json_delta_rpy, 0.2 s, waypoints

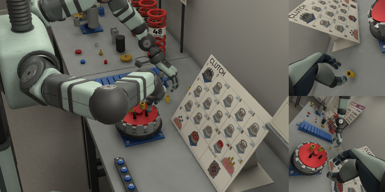R 416 -157 191, -2 19 -98, 63 76 13, 29, tips 12 18 105, 20 60 106, 5 61 106, -8 34 55. L 575 95 70, 1 0 -100, -70 71 -1, 30, tips 12 -18 104, 20 -61 106, 6 -61 105, -8 -34 55. Base. Camera 7 -1276 1054, 27 78 -57, 94 -33 -1

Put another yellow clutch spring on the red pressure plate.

{"right": {"thumb": {"thumb_x": 0.2, "thumb_y": -0.1, "thumb_z": 0.0}, "index": {"index_x": 0.0, "index_y": 0.1, "index_z": 0.0}, "middle": {"middle_x": 0.0, "middle_y": 0.1, "middle_z": 0.0}, "ring": {"ring_x": 0.0, "ring_y": 0.0, "ring_z": 0.1}}, "left": {"position": {"x": -0.4, "y": -0.9, "z": -6.6}, "thumb": {"thumb_x": 0.1, "thumb_y": -0.3, "thumb_z": 0.0}, "index": {"index_x": 0.0, "index_y": 0.5, "index_z": 0.0}, "middle": {"middle_x": 0.0, "middle_y": 0.5, "middle_z": 0.0}, "ring": {"ring_x": 0.0, "ring_y": 0.0, "ring_z": -0.2}}}
